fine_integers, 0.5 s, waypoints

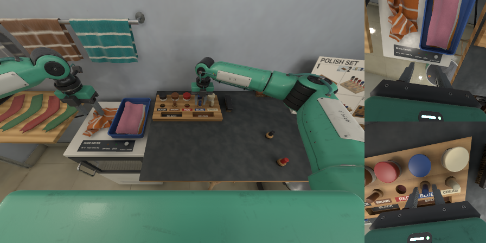R 654 -101 903, -1 -1 -100, 1 -100 1, 36. L 478 382 1009, 0 0 -100, 0 -100 0, 58. Base. Head 0 52. Camera 131 2 1393, 61 0 -79, 0 -100 0
65361,-10105,90285,31361,97,-121,3639,47755,38209,100886,-31382,-30,23,5759,0,0,0,24,9065

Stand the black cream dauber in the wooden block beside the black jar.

65211,-10130,93173,31364,100,-113,3639,47746,38235,100883,-31384,-31,19,5760,3,-5,-5,31,9064
